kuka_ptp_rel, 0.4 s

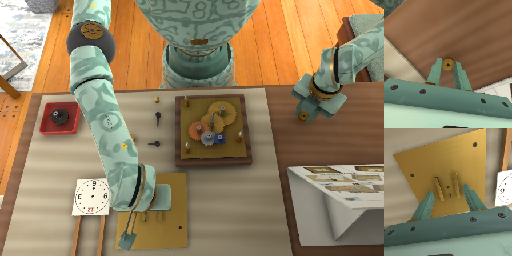R joints 106 1 -111 27 -101 98 -6, 699 -130 46, -1 -1 -100, 0 -100 1, 62. L joints 80 62 -70 121 -140 113 156, 461 280 38, 1 0 -100, 68 73 1, 26. Torso joints 188. Base. Camera 818 -17 706, -44 -2 -90, 2 100 -3

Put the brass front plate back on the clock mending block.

R: PTP_REL {A1 -2.17, A2 -0.96, A3 0.13, A4 -2.24, A5 0.04, A6 -1.63, A7 -0.31}
L: GRIP(0.0)
